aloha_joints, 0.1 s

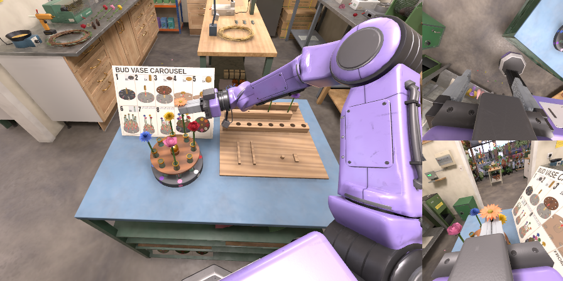R joints 135 24 8 96 -125 69 26, 595 -124 243, 33 92 -19, 94 -34 -4, 5. L joints 161 -17 -59 91 63 -115 -18, 374 453 443, 0 0 -100, 0 -100 0, 94. Torso joints 823. Base. Head -23 50. Camera 122 -29 635, 60 -25 -76, -38 -92 0
[2.815, -0.296, -1.030, 1.580, 1.094, -2.001, -0.308, 1.00, 2.354, 0.426, 0.146, 1.668, -2.187, 1.207, 0.445, 0.06, 0.823, 0.000, 0.000, 0.000, -0.393, 0.867]

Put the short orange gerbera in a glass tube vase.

[2.814, -0.296, -1.030, 1.580, 1.095, -2.001, -0.307, 1.00, 2.302, 0.442, 0.156, 1.649, -2.192, 1.229, 0.417, 0.07, 0.823, 0.000, 0.000, 0.000, -0.392, 0.866]
